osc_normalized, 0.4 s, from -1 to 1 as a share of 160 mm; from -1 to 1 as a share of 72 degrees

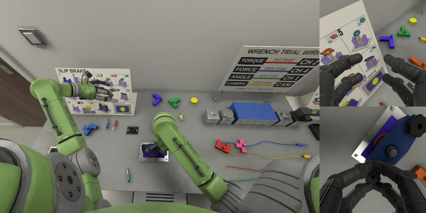R 291 -7 102, 0 0 -100, 76 65 0, 0, tips 19 -3 145, 18 3 145, -18 4 145, -18 -2 146. L 536 283 237, 54 -55 -64, -71 -71 0, 33, tips 19 24 146, 18 -24 147, -18 -24 147, -18 24 147. Base. Head 2 57. Camera 102 4 762, 55 2 -84, 4 -100 0

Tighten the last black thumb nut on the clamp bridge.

[0.000, 0.000, 0.000, 0.000, -0.005, -0.644, 1.00, 0.000, 0.000, 0.000, 0.000, 0.000, 0.000, 0.000, 0.000, 0.000, 0.000, 0.000, 0.000, 0.000, 0.000, 0.000, 0.000, 0.000, 0.000, 0.48, 0.000, 0.000, 0.000, 0.000, 0.000, 0.000, 0.000, 0.000, 0.000, 0.000, 0.000, 0.000, 0.000, 0.000, 0.000, 0.000, 0.000]
